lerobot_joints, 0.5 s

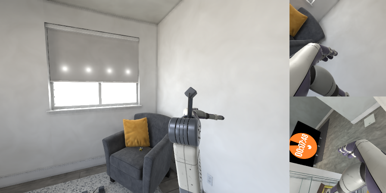R joints 71 136 1 136 -81 80 -22, 261 -403 1419, 100 4 -8, 2 -95 -30, 96, tips 15 -12 123, 21 106 124, 4 106 125, -13 107 122, -28 104 102. L joints 58 19 14 133 -13 -104 82, 498 427 1347, 100 -2 -5, -2 -100 -3, 96, tips 15 12 123, 21 -106 124, 4 -106 125, -13 -107 122, -28 -104 102. Torso joints 678. Base. Head 68 5. Camera 85 84 1456, 38 92 -8, 92 -38 0
{"right_j1.pos": 71.2, "right_j2.pos": 136.1, "right_j3.pos": 1.5, "right_j4.pos": 135.9, "right_j5.pos": -80.8, "right_j6.pos": 80.3, "right_j7.pos": -22.5, "right_grip.pos": 100, "right_thumb_x.pos": 14.9, "right_thumb_y.pos": -12.0, "right_thumb_z.pos": 123.1, "right_index_x.pos": 21.1, "right_index_y.pos": 105.6, "right_index_z.pos": 124.2, "right_middle_x.pos": 3.9, "right_middle_y.pos": 106.3, "right_middle_z.pos": 125.3, "right_ring_x.pos": -12.6, "right_ring_y.pos": 106.7, "right_ring_z.pos": 121.6, "right_little_x.pos": -28.2, "right_little_y.pos": 104.3, "right_little_z.pos": 102.2, "left_j1.pos": 57.6, "left_j2.pos": 18.8, "left_j3.pos": 13.6, "left_j4.pos": 133.3, "left_j5.pos": -13.1, "left_j6.pos": -103.5, "left_j7.pos": 82.4, "left_grip.pos": 100, "left_thumb_x.pos": 15.0, "left_thumb_y.pos": 12.0, "left_thumb_z.pos": 123.1, "left_index_x.pos": 21.1, "left_index_y.pos": -105.6, "left_index_z.pos": 124.2, "left_middle_x.pos": 4.0, "left_middle_y.pos": -106.2, "left_middle_z.pos": 125.3, "left_ring_x.pos": -12.6, "left_ring_y.pos": -106.9, "left_ring_z.pos": 121.5, "left_little_x.pos": -28.1, "left_little_y.pos": -104.4, "left_little_z.pos": 102.2, "t1.pos": 677.8, "forward.pos": 0.0, "left.pos": 0.0, "turn_left.pos": 0.0, "pan.pos": 67.6, "tilt.pos": 4.6}

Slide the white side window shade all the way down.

{"right_j1.pos": 70.7, "right_j2.pos": 136.3, "right_j3.pos": 1.9, "right_j4.pos": 135.9, "right_j5.pos": -80.7, "right_j6.pos": 80.2, "right_j7.pos": -22.2, "right_grip.pos": 100, "right_thumb_x.pos": 14.9, "right_thumb_y.pos": -12.0, "right_thumb_z.pos": 123.1, "right_index_x.pos": 21.1, "right_index_y.pos": 105.6, "right_index_z.pos": 124.2, "right_middle_x.pos": 3.9, "right_middle_y.pos": 106.3, "right_middle_z.pos": 125.3, "right_ring_x.pos": -12.6, "right_ring_y.pos": 106.7, "right_ring_z.pos": 121.6, "right_little_x.pos": -28.2, "right_little_y.pos": 104.3, "right_little_z.pos": 102.2, "left_j1.pos": 57.4, "left_j2.pos": 18.9, "left_j3.pos": 13.9, "left_j4.pos": 133.1, "left_j5.pos": -12.9, "left_j6.pos": -103.3, "left_j7.pos": 82.4, "left_grip.pos": 100, "left_thumb_x.pos": 15.0, "left_thumb_y.pos": 12.0, "left_thumb_z.pos": 123.1, "left_index_x.pos": 21.1, "left_index_y.pos": -105.6, "left_index_z.pos": 124.2, "left_middle_x.pos": 4.0, "left_middle_y.pos": -106.2, "left_middle_z.pos": 125.3, "left_ring_x.pos": -12.6, "left_ring_y.pos": -106.9, "left_ring_z.pos": 121.5, "left_little_x.pos": -28.1, "left_little_y.pos": -104.4, "left_little_z.pos": 102.2, "t1.pos": 677.8, "forward.pos": 0.4, "left.pos": 40.3, "turn_left.pos": 1.6, "pan.pos": 67.5, "tilt.pos": 4.7}
